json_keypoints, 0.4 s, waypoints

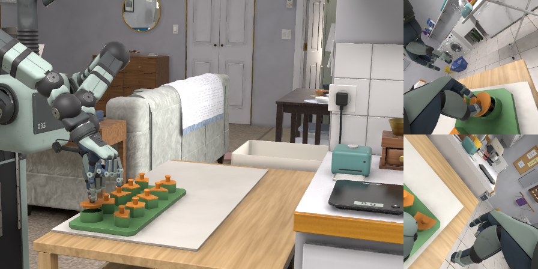R 531 -260 918, 0 0 -100, 99 15 0, 42, tips 12 2 105, 12 76 106, 6 36 62, -8 34 55. L 437 -194 846, 2 -2 -100, -79 61 -3, 3, tips 12 -28 104, 14 -50 105, 6 -38 53, -8 -36 47. Base. Camera 1400 -1431 1305, -45 87 -18, 89 46 2
{"right": {"points": [531.5, -260.3, 1037.9, 500.6, -264.8, 918.0, 561.7, -255.6, 917.8], "thumb": [12.3, 1.7, 104.7], "index": [12.4, 75.9, 105.8], "middle": [5.5, 36.3, 62.4], "ring": [-8.2, 33.9, 55.0]}, "left": {"points": [435.3, -191.0, 965.6, 428.2, -186.5, 845.3, 446.3, -200.6, 845.9], "thumb": [12.3, -28.2, 104.4], "index": [13.8, -49.6, 105.5], "middle": [5.8, -38.0, 53.0], "ring": [-8.4, -35.9, 47.0]}, "base": [0.0, 0.0, 0.000]}

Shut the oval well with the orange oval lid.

{"right": {"points": [531.3, -259.2, 1038.2, 500.4, -264.0, 918.3, 561.4, -254.8, 918.1], "thumb": [12.3, 1.8, 104.7], "index": [12.4, 76.1, 105.8], "middle": [5.5, 36.3, 62.5], "ring": [-8.0, 33.6, 54.9]}, "left": {"points": [434.6, -193.1, 957.7, 428.9, -189.7, 837.4, 444.7, -202.0, 838.0], "thumb": [14.3, -39.2, 101.4], "index": [15.2, -38.0, 101.3], "middle": [5.8, -38.0, 52.9], "ring": [-8.4, -35.9, 46.9]}, "base": [-0.1, 0.2, 0.000]}
